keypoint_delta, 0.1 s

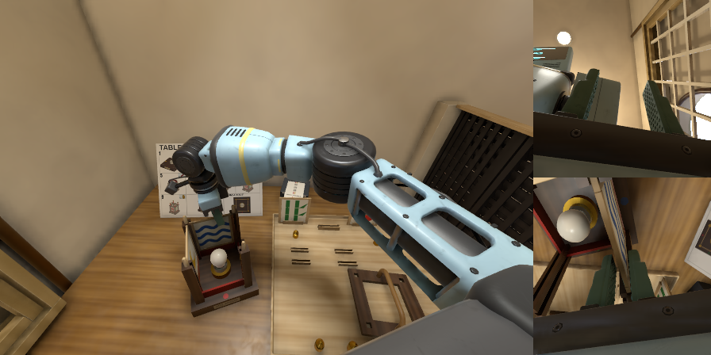R -135 421 401, 13 99 4, -31 0 95, 16. L -283 404 -73, -19 -88 44, -96 7 -26, 52. Base. Camera 1455, 0 57 82, 100 0 0

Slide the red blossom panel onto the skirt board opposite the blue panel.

R500500500 B500500500
